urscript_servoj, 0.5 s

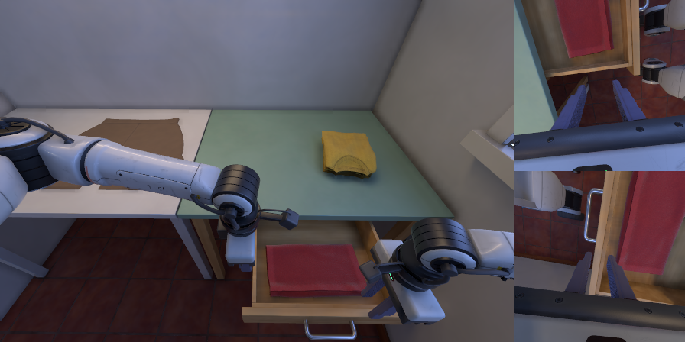R joints 80 66 -110 134 -110 73 -22, 272 -252 826, -8 1 -100, 100 4 -8, 31. L joints 85 22 -100 116 -103 81 8, 349 40 876, 5 -1 -100, -100 -5 -5, 52. Torso joints 390. Base. Head 3 45. Camera 151 4 1362, 71 4 -71, 5 -100 0
servoj([1.3934, 1.1576, -1.9216, 2.3387, -1.9140, 1.2821, -0.3770]) # right
rq_move(194) # right
servoj([1.4770, 0.3860, -1.7510, 2.0257, -1.7996, 1.4086, 0.1462]) # left
rq_move(151) # left
set_torso([0.390])
set_base([0.000, 0.000, 0.0000])
set_head([0.0525, 0.7870])

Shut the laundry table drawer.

servoj([1.2960, 1.0328, -1.9508, 2.4095, -2.0353, 1.2964, -0.1550]) # right
rq_move(202) # right
servoj([1.5310, 0.5798, -1.7682, 2.1382, -1.7697, 1.4054, 0.0598]) # left
set_torso([0.389])
set_head([0.0529, 0.7882])
